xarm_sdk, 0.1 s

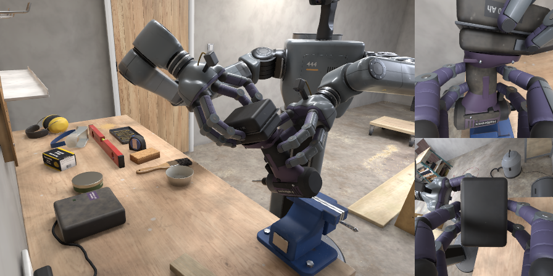R 725 -267 325, 12 79 -61, 79 -44 -42, 80, tips 22 -50 175, 22 49 176, -22 47 175, -22 -47 176. L 729 -197 266, 63 -60 -49, -76 -60 -25, 50, tips 22 30 176, 22 -39 175, -22 -36 175, -22 34 176. Camera 1330 -251 518, -92 -15 -36, -17 98 2
right.set_servo_cartesian([724.6, -267.5, 324.6, -145.1, -42.3, 35.6])
right.set_gripper_position(449)
right.move_thumb(21.8, -50.3, 175.4)
right.move_index(22.1, 48.7, 175.7)
right.move_middle(-22.1, 47.3, 175.4)
right.move_ring(-22.1, -47.0, 175.6)
left.set_servo_cartesian([728.6, -197.5, 266.3, -153.1, -56.3, -74.8])
left.set_gripper_position(283)
left.move_thumb(21.5, 30.4, 175.9)
left.move_index(22.1, -39.2, 175.4)
left.move_middle(-22.1, -35.8, 175.3)
left.move_ring(-22.1, 34.3, 175.5)

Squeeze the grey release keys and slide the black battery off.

right.set_servo_cartesian([722.7, -266.9, 326.0, -145.2, -42.3, 35.7])
right.set_gripper_position(414)
right.move_thumb(21.8, -43.4, 175.4)
right.move_index(22.1, 49.1, 175.8)
right.move_middle(-22.1, 46.1, 176.4)
right.move_ring(-22.1, -46.2, 176.6)
left.set_servo_cartesian([726.3, -196.5, 271.1, -153.3, -56.7, -74.7])
left.set_gripper_position(200)
left.move_thumb(22.4, -5.8, 159.8)
left.move_index(22.1, 10.2, 155.0)
left.move_middle(-22.1, 13.8, 153.0)
left.move_ring(-22.1, -14.1, 153.2)
